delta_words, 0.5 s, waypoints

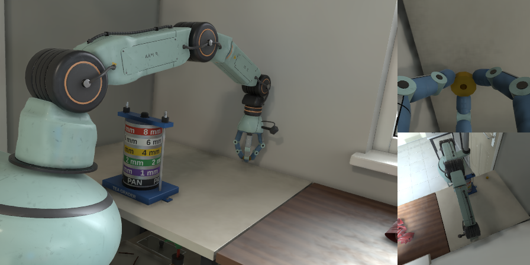R 205 373 1274, 0 100 1, -94 1 -33, 24, tips 0 -19 146, 17 10 146, -17 10 146. Base. Camera 1168, 2 23 97, 100 -10 0

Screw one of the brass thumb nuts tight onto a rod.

R left 38 up 59 near 45 ccw 2 close 15t500510496i489492494m511493494 B500500500
